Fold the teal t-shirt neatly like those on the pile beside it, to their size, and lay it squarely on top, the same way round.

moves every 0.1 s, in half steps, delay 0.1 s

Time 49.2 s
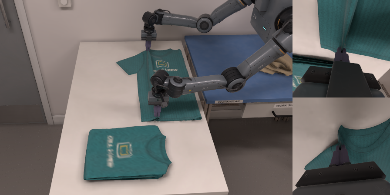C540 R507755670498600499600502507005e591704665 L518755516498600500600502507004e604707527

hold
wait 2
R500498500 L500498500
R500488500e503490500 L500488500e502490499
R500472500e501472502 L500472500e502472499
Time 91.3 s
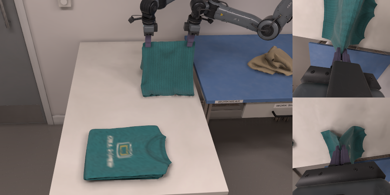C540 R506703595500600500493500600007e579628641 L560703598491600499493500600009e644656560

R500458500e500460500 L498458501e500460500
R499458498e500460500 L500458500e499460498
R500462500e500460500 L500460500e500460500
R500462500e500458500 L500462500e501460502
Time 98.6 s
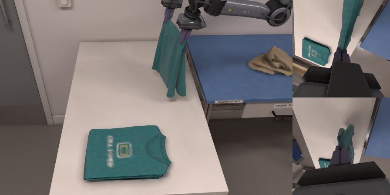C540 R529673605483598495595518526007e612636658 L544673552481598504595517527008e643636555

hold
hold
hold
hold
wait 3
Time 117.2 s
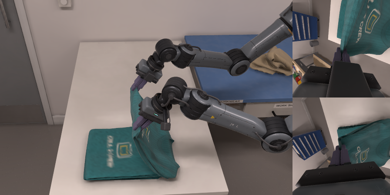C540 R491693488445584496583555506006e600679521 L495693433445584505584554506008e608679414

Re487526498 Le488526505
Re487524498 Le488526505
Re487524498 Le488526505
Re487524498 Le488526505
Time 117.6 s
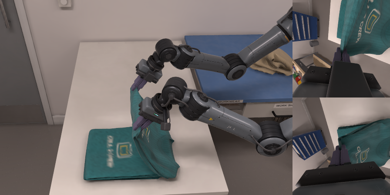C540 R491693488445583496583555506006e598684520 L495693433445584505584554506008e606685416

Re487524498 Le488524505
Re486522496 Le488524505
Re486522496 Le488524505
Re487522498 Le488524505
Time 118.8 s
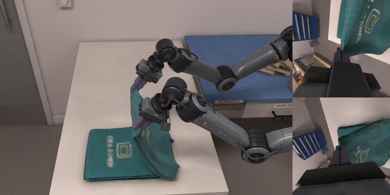C540 R491693488445584496583555506006e590699518 L495693433445584505584554506008e598699419

Re493510498 L500502500e493512501
R500502500e495510497 Le493510501
Re495510497 Le493510501
Re495508497 Le496508501
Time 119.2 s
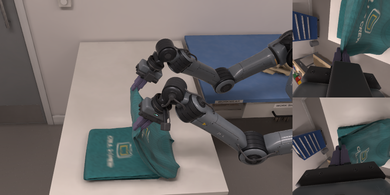C540 R491693488445584496583555506006e588701518 L495693433445584505584554506008e597702420

Re496506498 Le496506501
Re496506498 Le496506501
hold
Re499504498 Le497504500
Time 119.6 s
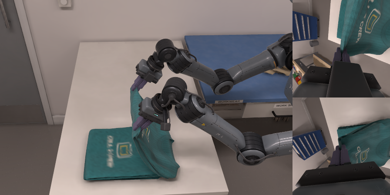C540 R491693488445584496583555506006e587703517 L495693433445584505584554506008e595703420

hold
R500502500
hold
hold
hold
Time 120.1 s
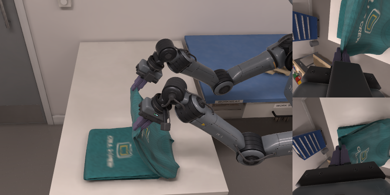C540 R491693488445584496583555506006e587703517 L495693433445584505584554506008e595704420

hold
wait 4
R494504500 L494504500
R489508499502500499500 L489508499
R483512499 L483512499
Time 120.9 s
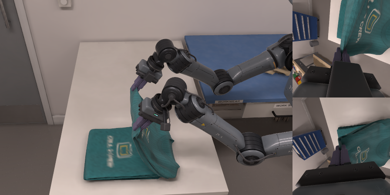C540 R491694488445584496583555506006e587703517 L495694433445584505584554506008e595703420

R477518499 L476516497
R472522498 L472522498
R469524498 L469526498
R467526499 L469528498
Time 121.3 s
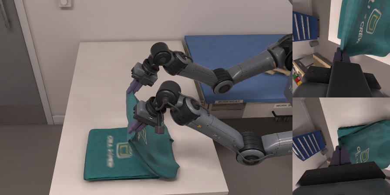C540 R486698487446584496584554507006e586701516 L490697432445584505584554506008e594702419

R469528498 L469526498
R470528497 L469526498
R470526497 L470528497
R469526498 L470528497500498503500
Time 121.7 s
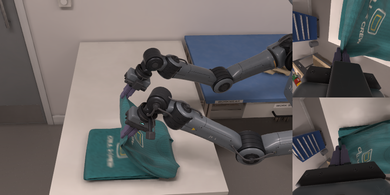C540 R479704487446584496584554506006e585698515 L483704432446584505584554506008e593698417

R469528498 L470528497
R472528498500500503500 L472528498500500503500
R473530500500500506500 L472528498500500506500
R473530500499500508500 L473532497500500506500
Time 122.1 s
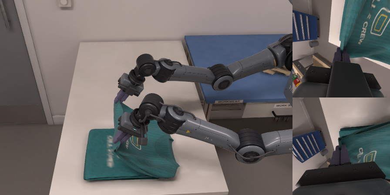C540 R473710486446584496584554507006e584694514 L477710431445583504583555507008e591695416

R475530498499502508500 L475530498499500508500
R473530497498502510500 L475528498499500511500
R475530498499500511500 L475532498499500511500
R477530499499500511500 L476530497499500511500
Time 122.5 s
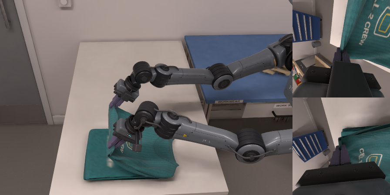C540 R467717486441580496580559505006e584693514 L471717431440580504580560506008e591694415

R480526499498500510500 L480524499501500510500
R486518499499500508500 L486516499499500508500
R490510501 L490510498
R496504501500500503500 L494506500500500503500
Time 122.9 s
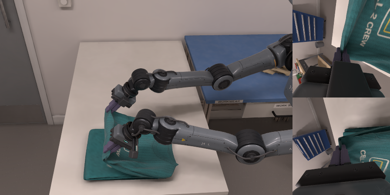C540 R463722485435576496576565505006e584694514 L467722430435576504576565506008e591694415

R497498500
hold
hold
hold
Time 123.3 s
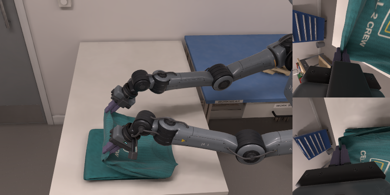C540 R462723486435575496575566505006e584694514 L466723430434575504575566506008e591694415

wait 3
R496502498500500503500 L497500500500500503500
R492504497498498504500 L493502501500502506500
R487506498498498507500 L489506499498502507500
R485504498499500511500 L485508498499500508500
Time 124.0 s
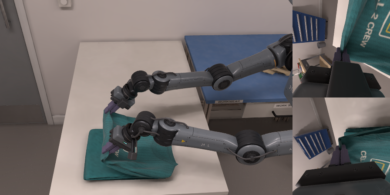C540 R461724485433574495574567506006e584694514 L465724431432573504574568505008e591695414

R483508499499500511500 L482508497499500511500
R483510499499500511500 L485508498499500511500
R483510499499500511500 L486510499499500511500
R486512499499500508500 L483512499499500511500
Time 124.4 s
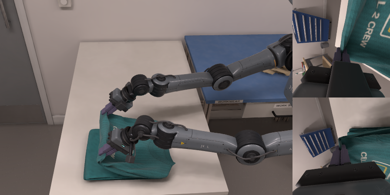C540 R457726485427568494568573505006e584694514 L462725430427568503568573505008e591695414

R485512498499500508500 L483514499499500508500
R485512498498500510500 L484512500499500508500
R486514499498500510500 L486512499499500508500
R487518498499500508500 L487516498499500508500
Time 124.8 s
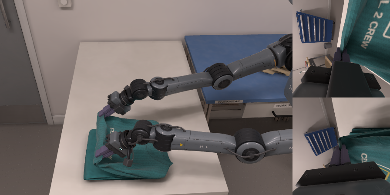C540 R454728485423564494563577505006e584692513 L458729430423563503563577504008e591693415

R487518498501500507500 L489516499499500508500
R487514498501500507500e494470490 L489516499499500508500e494492508
R492510497500500506500e493478495 L490512498e495486510
R496508498e498484501 L494508500500500503500
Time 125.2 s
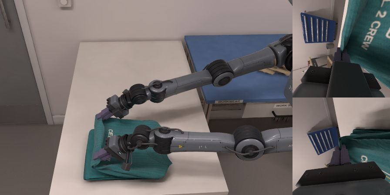C540 R452732484420559494559580505006e583687511 L456732429419559503559580504008e590691416

R497504503e500490503
R500502503e500498503
Re501500502
hold
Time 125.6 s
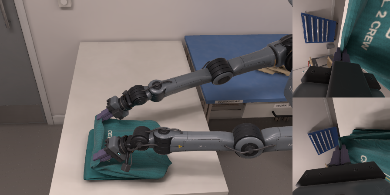C540 R452733484420559494559581505006e582685512 L456733430419559503559581504008e589690417

hold
hold
hold
R499500498500500500540 L499500498500500500540
R499500498500500500540 L499500498500500500540
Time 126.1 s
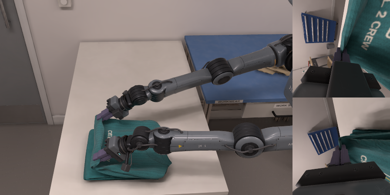C540 R452733484420559494559581505006e582685512 L456733430419559503559581504008e589689417

R499498498500500500540 L498500501500500500540
R500498500500500500540e497506503 L500500500500500500540
R500500500500500500532e500508503 L500498500501500502540
hold
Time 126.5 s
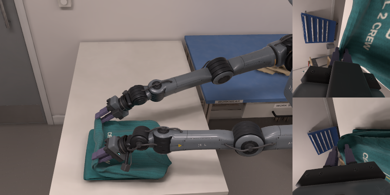C540 R452733484420559494559581505032e582684512 L455733430419559503559581504024e589688418

hold
hold
hold
hold
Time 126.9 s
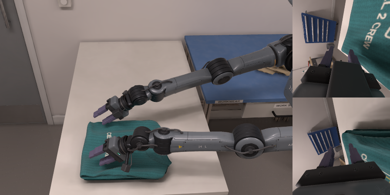C540 R452733484420559494559581505050e582685512 L456733429419558503559581505050e590690417

R500500500
hold
hold
hold
R500498500e501514507 L503498500499500498500
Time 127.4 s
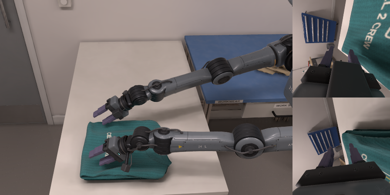C540 R452733484420559494559581505050e582685512 L456733429419558503558581505050e590690417

R503494500499500498504e501526513 L504494502499500498504
R507490502499500496500e503532516 L508490501499498496500
R510484502500500494508 L510484499500498494508
R517478504502500493500 L516478497499498493500
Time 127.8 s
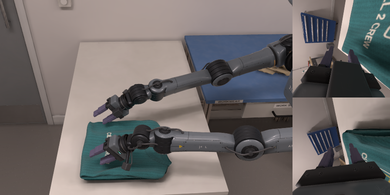C540 R452732484420560493560580504050e582689514 L457731430420560502560580504050e590692417

R521472506502500493513 L521474497498498491513
R525472507501500492500 L526470496498498491500
R528468510501500492505 L529468493501498492505
R529464512501500492500 L530464492501498492500
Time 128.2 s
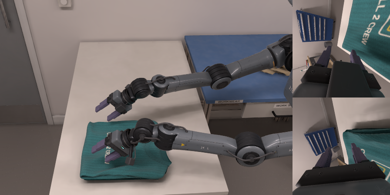C540 R457726485424565494565576505063e584697518 L461726429424564500564576504063e592698415

R530464513499500493504 L532464491498500491504
R533462516501500492500 L535462488498500491500
R536462519501500492505 L538462485499498493505
R536460519501500492500 L539460484501498492500
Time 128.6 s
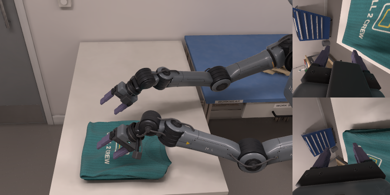C540 R464718489428569494569572505072e586703522 L468718427428569500569572504072e594703412

R538460522501500492505 L542460484499498490505
R540458524501500492500 L544458483498498491500
R542456527501500492504 L544458480498498491504
R545456527501500492500 L547454478499498490500
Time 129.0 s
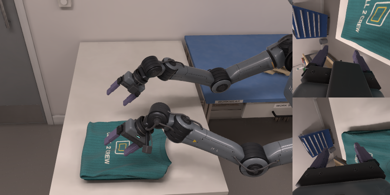C540 R472709494432573495573568505082e587706524 L478708423432573498573568505082e596707411

R546456529501500492505 L550452478499498490504
R546454529501500492500 L551454476498498491500
R545456527501500492500 L548458476499498493503
R539462527501500492500 L543464479501498492500
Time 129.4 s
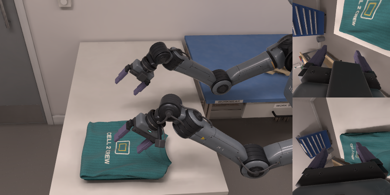C540 R483699500437577495577564506091e588708523 L489698418437578496577563505090e596708410

R533470522502500493503 L535470482499500493500
R523478514500500494500 L525476489499500496500
R514484509 L516484491499500496500
R507492505 L509492495500500497500
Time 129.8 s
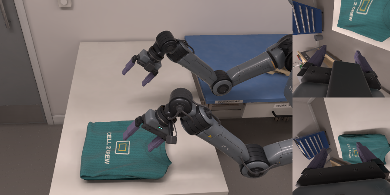C540 R490692505440580495580560506094e588708522 L497691414440580495580560506093e596708411

hold
R500500500502500499500
hold
R500500500 L498500501
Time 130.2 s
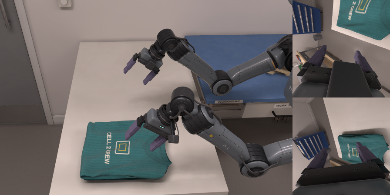C540 R491691506441581495580559506094e588707522 L498691414442581495581559506093e596707411

R503506497 L501506504
R505512493500500497496 L504512507500500497496
R508520491499500493500 L506520510499500493500
R509526486501500492490 L508526515501500492491
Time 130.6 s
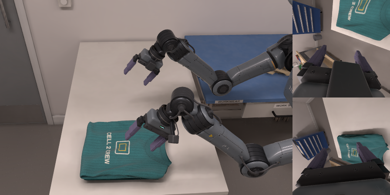C540 R492692505442581496581558506094e588708521 L498692415442581495581558506093e597708411

R511534482501500489500 L509534519501500489500
R515542481501500486485 L511542522502500487485
R517548480501500486500 L513548524502500487500
R517550477501500489493 L514550525501500486494
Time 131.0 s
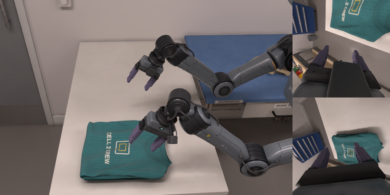C540 R494699502449586496586551506078e590710519 L500699419449586496586551506078e597710413

R517550477502500487500 L514550525501500486500
R517550480501500486494 L514550522501500486493
R517548483501500486500 L513550521501500486500
R515548484501500486494 L511548519501500486494
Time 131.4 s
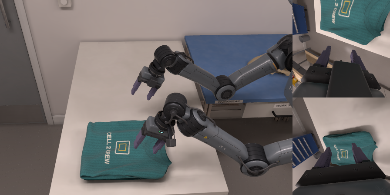C540 R498710497458591497590542507065e592713518 L503710424458591497591542507065e599713415

R514548485501500486500 L512548516502500487500
R514548485501500486494 L512548516501500489494
R515546487501500486500 L510548515499500487500
R515548490501500486494 L512546514501500486494
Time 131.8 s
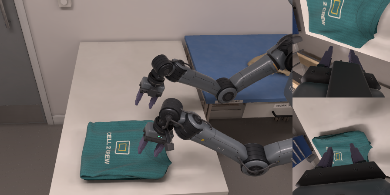C540 R501721493468595498594532507053e594715516 L506721428467594497594533507053e601715417

R512546492502500487500 L511546512501500486500
R512546492501500489493 L511546509502500487493
R510544494499500487500 L509544508502500487500
R510544494501500486495 L509544508501500486495
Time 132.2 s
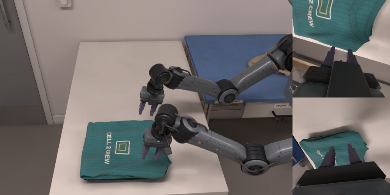C540 R504731491477597499597523507040e595716515 L508731430477597498597523507040e602716419

R509540495501500486500 L508542506501500486500
R507538496502500487497 L507536505501500489497
R507532499501500489500 L507530502501500489500
R506524500501500492500 L506526500501500492500
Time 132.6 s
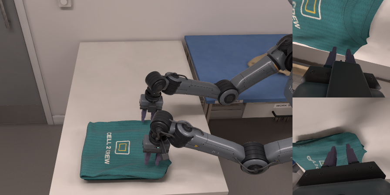C540 R506741490488599500599512508032e595716514 L510741432487599499599513507032e602716420

R503516500500500494500 L503518500500500494500
R502512499499500496500 L501512502500500494500
R502506499500500497500 L500504500
R500502500502500499497
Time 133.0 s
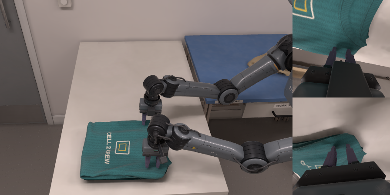C540 R507745490493600499599507508032e594715514 L511745432493600499599507507032e601714420

R498500501500500500497
hold
R501500502500500500497
R500500500500500500497
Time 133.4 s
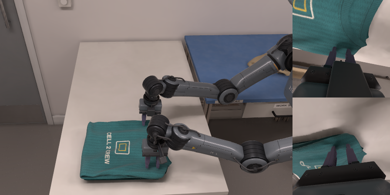C540 R507745490493600500599507508032e594715514 L511745432493600499599507507032e601714420

R500500500
hold
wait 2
R500504500 L500502500
R500506500 L500504500
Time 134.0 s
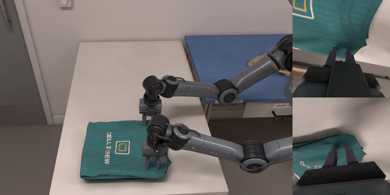C540 R507745490493600500599507508029e594715514 L511745432493600499599507507032e601714420

R500508500 L500506500
R500508500
R500508500 L500502500
R499506498 L500502500
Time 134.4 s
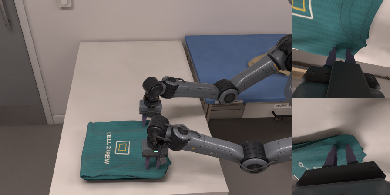C540 R507747490493600500599507508029e594715514 L511746432493600499600507507032e601715420

R499506498 L500502500
R500506500 L500504500
R500506500
R500506500 L500504500
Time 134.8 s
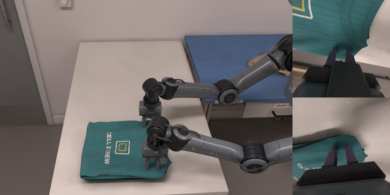C540 R507748490493600500599507508029e595715514 L511747432493600499599507507032e601715420

R498506501 L498504501
R498506501 L498504501
R500506500 L500502500
R500506500 L500502500
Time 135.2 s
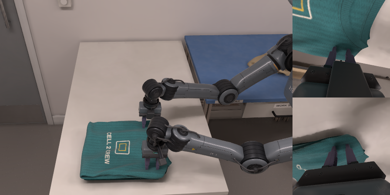C540 R507750490493600500599507508029e595716515 L511747432493600499599507507032e601715420

R500506500 L500504500
R500508500 L500504500500500500497
R500508500 L500504500
R500508500 L500504500
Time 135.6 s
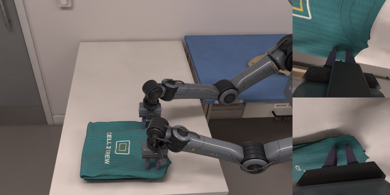C540 R507751490493600500599507508029e595716515 L511748432493600499599507507032e601715420

L500504500
L500504500
L499506498
R500504500
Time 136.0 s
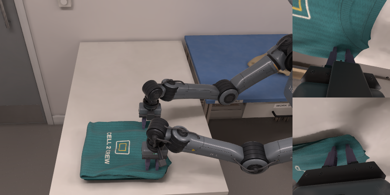C540 R507751490493600500599507508029e595716515 L511749432493600499599507507029e602715420

L500504500
hold
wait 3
L500502500
L500504500
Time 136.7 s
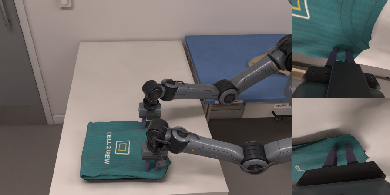C540 R507751490493600500599507508029e595716515 L511750432493600499599507507029e602715420

L500504500
L500504500
L500506500
hold
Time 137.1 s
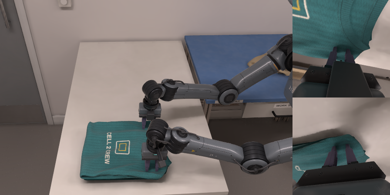C540 R507751490493600500599507508029e595716515 L511750432493600499599507507029e602715420

hold
R500504500
L500504500
R500504497 L500504503
R500504494 L500504506
R500504494 L501504507
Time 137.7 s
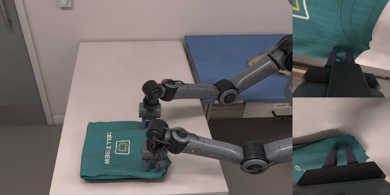C540 R507751490493600500599507508029e595716515 L510751432493600499600507507029e602715420

R500504494 L501502507
R502506493 L499504508
R502506493 L499504508
R502506493 L501504507
